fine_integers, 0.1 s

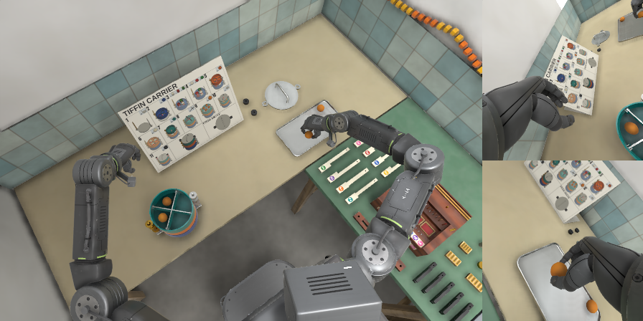R 504 -462 892, 0 0 -100, 91 41 0, 15, tips 13 20 104, 13 57 105, 6 36 56, -8 34 50, -18 33 45. L 653 138 1132, 0 0 -100, -70 71 0, 24, tips 13 -21 104, 17 -57 105, 4 -58 105, -10 -58 102, -23 -60 92. Base. Camera 185 76 2026, 31 -21 -93, -57 -82 0
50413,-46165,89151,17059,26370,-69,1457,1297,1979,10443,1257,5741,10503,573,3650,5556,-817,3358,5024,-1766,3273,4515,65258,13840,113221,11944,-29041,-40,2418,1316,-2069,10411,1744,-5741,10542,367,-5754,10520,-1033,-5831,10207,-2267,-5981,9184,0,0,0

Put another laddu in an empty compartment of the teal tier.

50264,-39909,91645,15541,27304,-61,31,1373,2802,10293,1363,4938,10391,572,3650,5417,-817,3458,4824,-1766,3373,4315,65273,13850,113212,11946,-29041,-33,2433,1313,-2077,10411,1746,-5737,10543,368,-5765,10523,-1035,-5824,10230,-2283,-5921,9186,-6,5,-5
